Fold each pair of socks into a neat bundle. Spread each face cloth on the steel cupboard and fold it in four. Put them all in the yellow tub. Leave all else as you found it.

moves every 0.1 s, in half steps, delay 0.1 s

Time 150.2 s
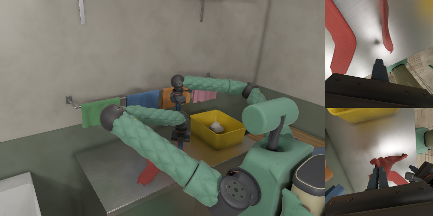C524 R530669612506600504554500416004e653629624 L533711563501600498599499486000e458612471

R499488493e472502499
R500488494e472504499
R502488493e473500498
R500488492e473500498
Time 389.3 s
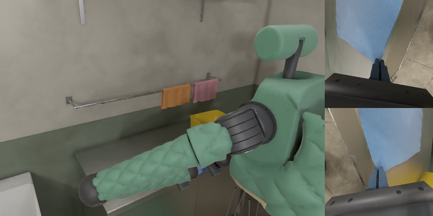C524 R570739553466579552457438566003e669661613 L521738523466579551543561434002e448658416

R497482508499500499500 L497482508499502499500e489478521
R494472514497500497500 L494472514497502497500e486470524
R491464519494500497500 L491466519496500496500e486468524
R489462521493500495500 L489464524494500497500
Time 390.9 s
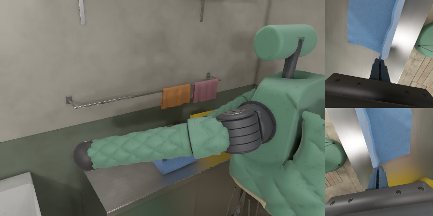C524 R557713576488597520447477581003e673632625 L507713547487597520553523418002e440632436

R482484533476500486500 L483484535476500486500
R482488533476500486500 L482488536476500486500
R482494536478500485500e464490506 L482496536478500485500
R480502535478500485500e457498504 L480502537478500485500
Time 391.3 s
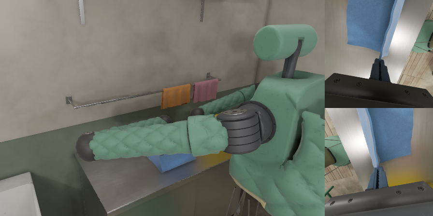C524 R553710584498600504445496584003e671628626 L503710555498600503554504416002e441629445

R480510535478500485500e455508501 L480508537479500486500
R482516533479500486500e453512500 L482514536481500488500
R483520532481500488500 L482520533481500488500
R483522532482500489500 L482522533481500488500
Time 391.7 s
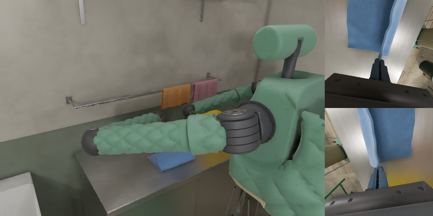C524 R549713591507599490446513583003e667628626 L499712562507599490554488417002e442629452

R483524532481500488500 L483524535481500488500
R483524532481500488500 L483524532482500489500e535522576
R482528530485500489500 L482528533483500491500
R485530531489500491500 L480530532488500492500
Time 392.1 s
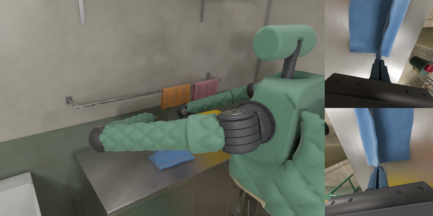C524 R545718599515596476448529580003e662630626 L495718570516596476552472419002e446632462

R483532529490500493500 L482532530490500495500
R483534529492500494500 L483534529492500497500
R485536528493500495500 L485536528493502495500
R486536526493500495500e427530486 L485536528493500495500
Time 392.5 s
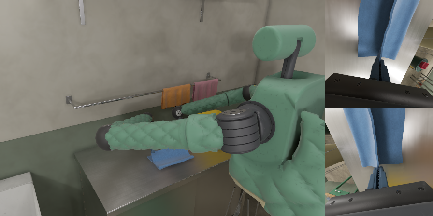C524 R541725606520593469449537578003e655634624 L491725577520593469550463422002e451636471

R486536526493500495500 L483536529493500495500
R483536526493500495500 L483536529493500495500
R486534524495500494500 L488534525494500497500
R488528522496500496500 L488530519496500498500
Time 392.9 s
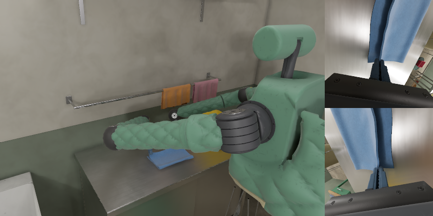C524 R538733613524590463451544575003e647639622 L487733584524590464549457424002e458641481

R492520512 L490522512496500498500
R496514504 L495512507
R497506500
L499502499
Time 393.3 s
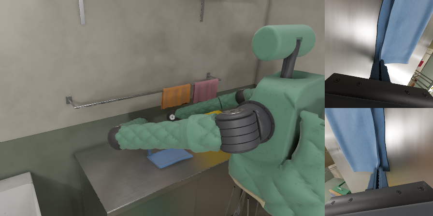C524 R536736615525589462451545575003e645640621 L486736587525589462548455425002e461643484

hold
hold
hold
hold
hold
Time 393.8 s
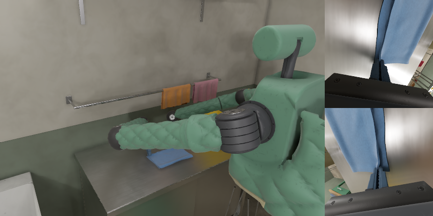C524 R536736615525589463451545575003e644641621 L486736587525589462548455425002e461643484

R497500497
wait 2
R500500497
hold
R500498500499500499515 L499500499500500500516
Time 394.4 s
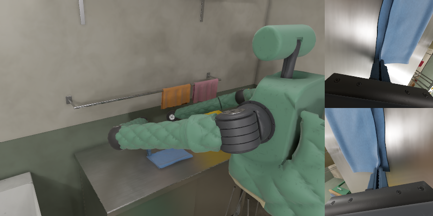C524 R536736615525589463451545575003e644641621 L486736587524589462548455425002e461643484

R499498501 L499498501
R496498501 L497498503
hold
R497498503 L499500501
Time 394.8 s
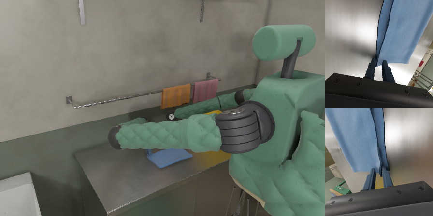C524 R535736616525589462451546575018e643641621 L485736587525589462548455425018e461643485

R494498508 L495498507e542510554
R488490517501500501505 L491490514501500501505
R484478523506502503500 L486476521504500504500
R485462525511500506503 L487464518510500507503
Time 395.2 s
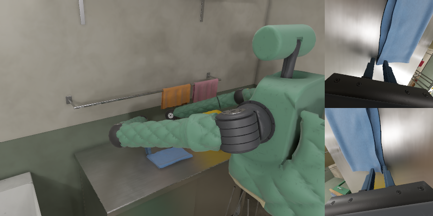C524 R533733619524590463451544575023e642639621 L483733590523590463549456424023e462640487

R489450515515498511500e472480502 L493452510515498511500
R494454503514490512503 L500454497515490511503
R496466496510478510500 L506466492512478510500
R496480496505470509504 L513484485508470509504
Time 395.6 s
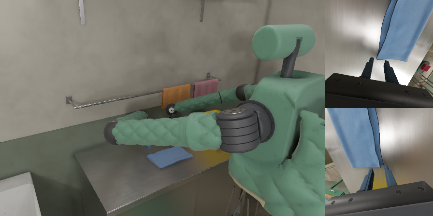C524 R532724621519594473442533574029e645633624 L483724591518595474558468425029e456635481

R495488494504468510500 L519488480505466509500e505510506
R493490493502468511503 L525490474505466509503e501508499
R492490488501468510500 L529490470505468509500e502512496
R491490487502466509504 L535492467505466509503e503516494
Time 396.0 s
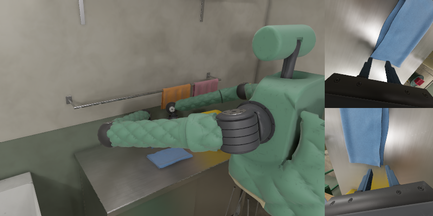C524 R530722620517596479424527559036e646631624 L488722587517597482577476441036e452634473

R489492485502466509500 L540492466505466509500e503516494
R489494485504468510503 L538494465505468509504e504518499
R489496485502468511500 L538496468505468509500e506518500
R488498484501468510503 L535498473504466507503e508518506
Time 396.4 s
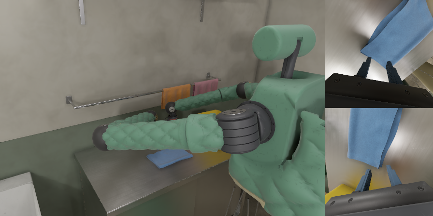C524 R528720617515598484410520539043e645630625 L496720580514599490590484460043e448634466

R486500485502466509500 L533500480504466507500
R486502485501466507500 L532502484504466507500
R487500482501466507500 L532502484504466507500
R485502481501466507506 L533502486504466504506
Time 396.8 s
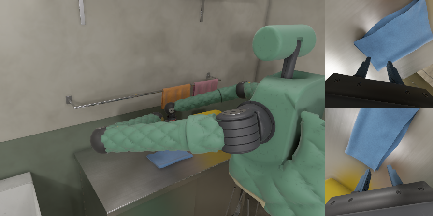C524 R525720615513598488403515518046e644629625 L502720577510599496598489482046e448634464

R482502478500466506500e448512488 L536502489504466504500
R481502477498466507500e445514488 L537502490503466506500
R480502475500468508500e448516488 L539504492503468506500
R480504475501468507505 L538506494503466506505
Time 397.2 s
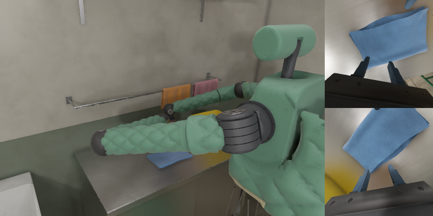C524 R521721610510599491401509490052e640629624 L510721575506600501599494510052e449638463

R477504475500466506500 L541504497503466506500e521522532
R474504472500466506500 L543506499503466506500e524522535
R473506471500466508500 L544506500503466506500e525524536
R474508469500466508507 L541508500503466506507
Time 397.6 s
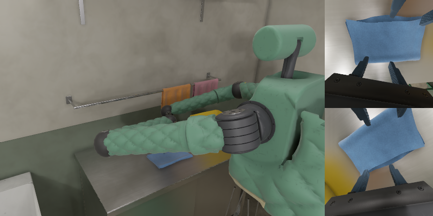C524 R515721605507599493406504465057e635629623 L519722575501600504594497535057e451641467

R476510471500468506500 L541510503503468506500
R478508474501474504500 L535510503503474506500
R485506481501482504500 L524506500503482503500
R492504488500490503500 L516502499501490501500
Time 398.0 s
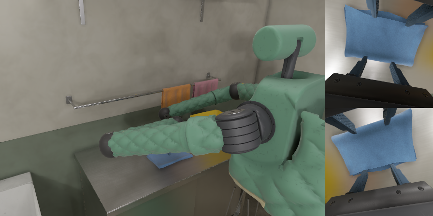C524 R511723600504600494415500447064e631631622 L526723576497600506585500553064e455645471

L507502499
hold
hold
hold
R502508496 L503508497
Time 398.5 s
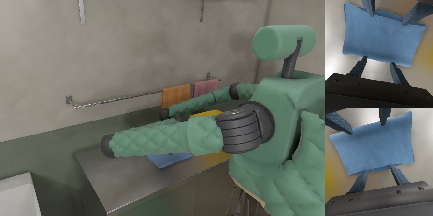C524 R510723599504600494416500446064e631631622 L526723576496600506584500554064e455645472

R502516496 L503516497
R503530497 L503530497
R501540499 L501540499501498501500
R500546497500498500500 L501546499
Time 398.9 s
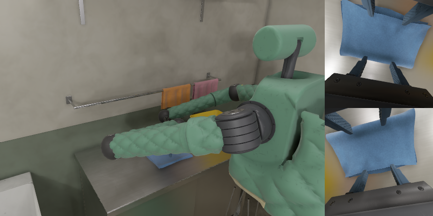C524 R511729599504600494416500446064e630634621 L527729576496600506584500554064e456648471

R500544497e463532480 L501544499e519524515
R502534496 L503534497e516518515
R501520499503500500500 L503522497
R503510497 L503510497
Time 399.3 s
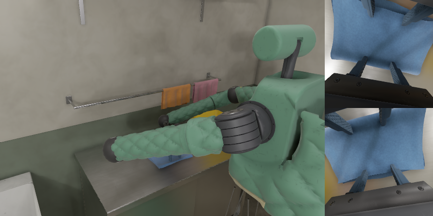C524 R511736599504600494416500445064e629636620 L527736576496600506584500555064e458651472

R503504497 L503504497
hold
hold
R500502497 L501502499
R500508497 L501508499
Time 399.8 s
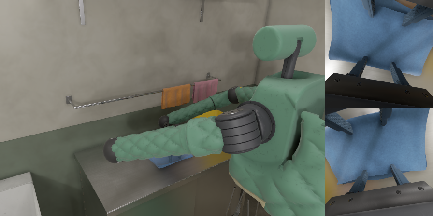C524 R511737599504600494416500445064e629637620 L527737576496600506584500555064e458651472

R500512497 L504512499
R501512499 L504512499
R501508499
L500504497
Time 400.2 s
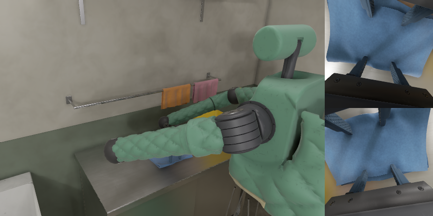C524 R511738599504600494416500445064e629638619 L527738577496600506584500554064e458652472

L500504497
hold
hold
L500506497
R501504499500500500493 L500506497500500500493
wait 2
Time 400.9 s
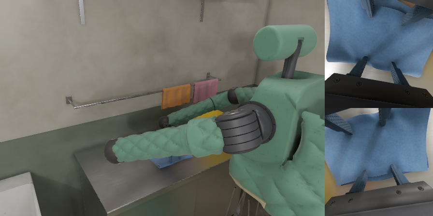C524 R511738599504600494416500445064e629638619 L527738577496600506584500554064e458652472

R500506497
R500506497500500500494 L503504497500500500495
hold
R501504499500500500494 L503506497500500500494
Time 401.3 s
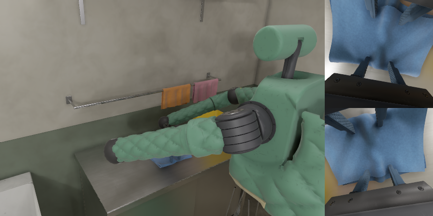C524 R511738599504600494416500445052e629638619 L527738577496600506584500554052e458652472

hold
R501506499501500499495 L502506496500500500494
hold
R500504497500500500493 L502504496500498500494
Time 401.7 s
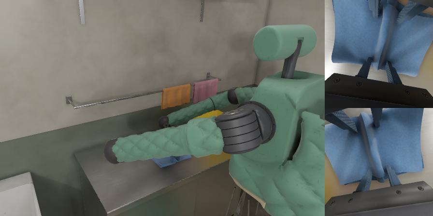C524 R511738599504600494416500445041e629638619 L527738577496600506584500554040e458652472

hold
R501506499500500500495 L503506497500500500494
hold
R503506497503500500494 L502506496500500500494
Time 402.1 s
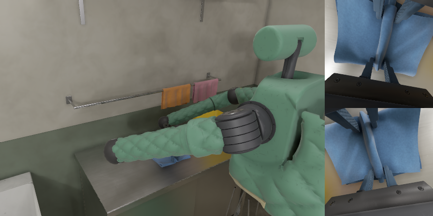C524 R511738599504600494416500446029e629638619 L527738577496600507584500555029e458653471

hold
R501504499500500500493 L501506499499500501493
hold
R500506497500500500491 L503506497500500500491
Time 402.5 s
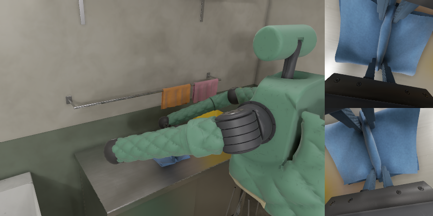C524 R511738599504600494416500446018e629638619 L527738577496600506584500555018e459652472

R500506497500500500491 L502506496500500500491
R500506497500500500494 L500508494499500499494
R501506499500500500494 L502508496499500499494
L503508494
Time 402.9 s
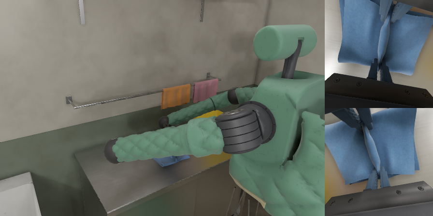C524 R511738599504600494416500445009e629638619 L527737577496600506584500555009e458652472

hold
R500504497 L503506494
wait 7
R500500497 L502502496
R500494497 L502494496
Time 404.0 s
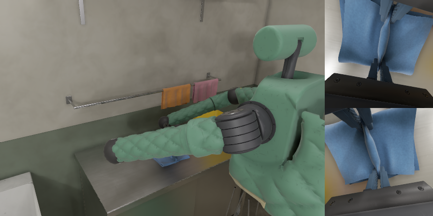C524 R511738599504600494416500445009e629638619 L527737577496600506584500555009e458652472

R502480496 L501482499
R503464494 L501470499
R502452496 L500458497
R500448494 L500450497
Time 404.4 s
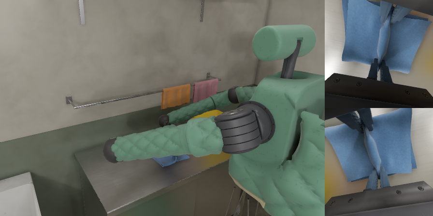C524 R511733599504600494416500445009e631635621 L526732577496600506584500555008e457650471

R496446493501500499500 L499446496e498478515
R493448493 L495448494
R493448493e468490494 L493448493
R493450493e469484496 L495450494
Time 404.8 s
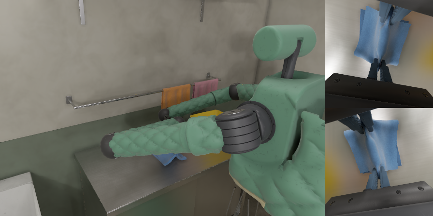C524 R510721598504600495416500445009e631629622 L526721576496600506584500555008e454644471

R493452493e468490494 L496454496
R496460493e468502492 L497460494
R497472494e471504492 L497472494
R497482497 L499482496
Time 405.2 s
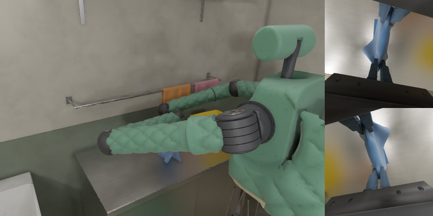C524 R509711597504600495416501445009e630625623 L524711576496600506584500555008e452639470

hold
R500498497
hold
hold
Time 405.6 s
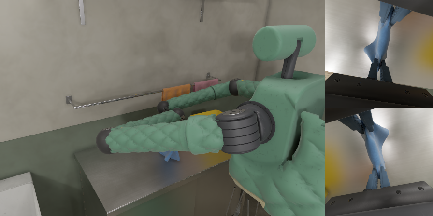C524 R509710597504600494416501445009e630624623 L524710575496600506584500555008e452639470

hold
hold
L501500499
R503500497
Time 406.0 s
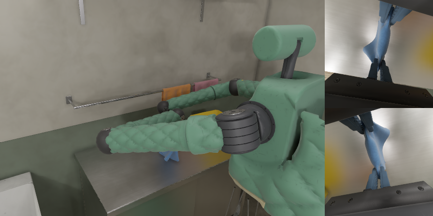C524 R509710597504600495416500445009e630624623 L524710575496600506584500555008e452639470

hold
hold
hold
R500502497500502500500 L503502497
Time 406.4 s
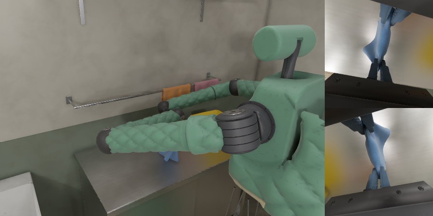C524 R509710597504600494416500445009e630624623 L524710576496600506584500555008e452639470

R504504499500502503500 L507504499497502503500
R510506502497500506500 L511506503497502506500
R519512509494500508500 L519512509495500510500
R525518512492500512500 L526518514491500514500
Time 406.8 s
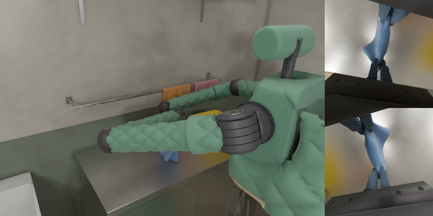C524 R510711598502600493416497446009e634626624 L525711576494600504584503554008e454639474

R529522517491500517500 L532522517489500518500
R530524518489500518500 L532522517489500518500
R529524517488502519500 L529524514489500518500
R525522512488500519500 L528522512488500519500
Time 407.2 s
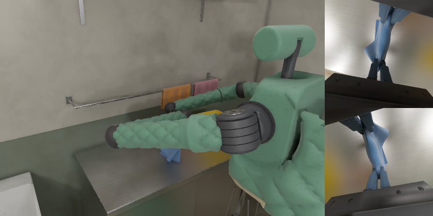C524 R516715602491599486417484446009e647631625 L531715580483598497583516554008e461640487

R525524512488500519500 L528524512488500519500e557504573
R525524512488500519500 L526524514488500519500
R526526514488500519500 L526526514488500519500
R525526512489500518500 L525526512489500518500
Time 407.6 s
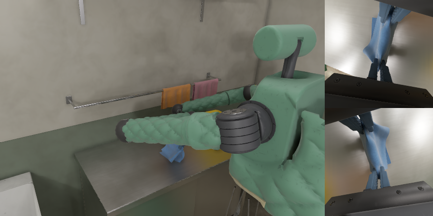C524 R521719605479595478420471448009e657635624 L536720583471595489580530552008e469640497

R524526511489500518500 L525526512489500518500
R524528511489500518500 L524526511489500518500
R524528511489500518500e515538486 L525528512489500518500
R524528511489502518500 L525528512491500517500e567496561
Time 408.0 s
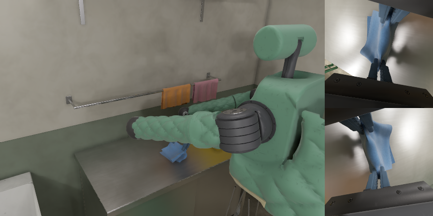C524 R527726609466589470425455451009e671641622 L542726587458589481575546548008e482643510

R522526512491500517500 L524528511492500515500e567482563
R524530511491500514500 L522528512492500515500e569492556
R521528511492500512500 L522530509492500512500e568514544
R519528509494500511500 L522526509493500510500e566508542
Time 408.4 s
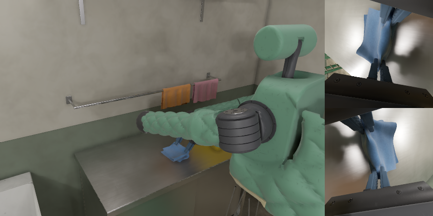C524 R532732612457583464430444455009e679646619 L547732590448582475569557545008e493640520

R514518506495500510500 L517520506494500508500e558498539
R510514502497500506500 L511514503e545498532
R504508499 Le532504520
hold
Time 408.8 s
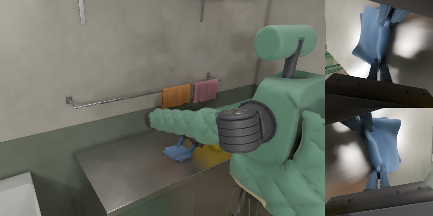C524 R535736614452579461434439457009e682649618 L550736592445579472566561543008e499637525

hold
hold
R500498497500500500510 L502500496499500501506
R500496497500500500519 L502500496499500501522
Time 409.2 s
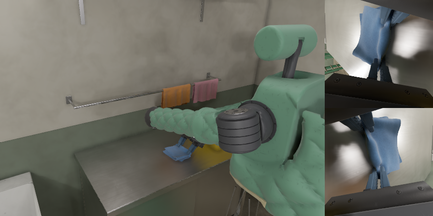C524 R535736614453579461434439457009e682648618 L550736592445579472566561543008e499637526

R500496497 L502498496
R500496497
L500498497
R501498499 L503498497
